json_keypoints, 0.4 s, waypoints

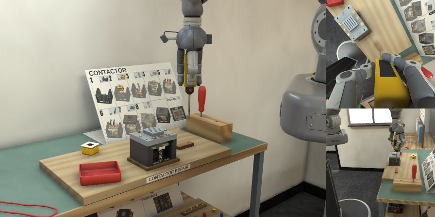R 504 -315 1110, 1 -1 -100, 44 -90 2, 35, tips 0 -23 174, 30 12 176, 0 35 179, -30 11 175. Base. Camera 102 807 1321, 39 -88 -25, -91 -41 1
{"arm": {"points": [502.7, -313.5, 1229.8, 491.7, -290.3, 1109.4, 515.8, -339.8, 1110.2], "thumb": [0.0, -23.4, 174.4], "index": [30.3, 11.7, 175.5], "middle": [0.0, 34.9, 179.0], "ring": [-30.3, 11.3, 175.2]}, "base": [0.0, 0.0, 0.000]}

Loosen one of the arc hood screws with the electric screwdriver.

{"arm": {"points": [518.8, -241.4, 1240.9, 505.0, -228.0, 1120.7, 535.0, -255.8, 1121.2], "thumb": [0.0, 1.6, 163.0], "index": [30.3, 9.0, 174.7], "middle": [0.0, 0.0, 167.1], "ring": [-30.3, 9.3, 174.7]}}
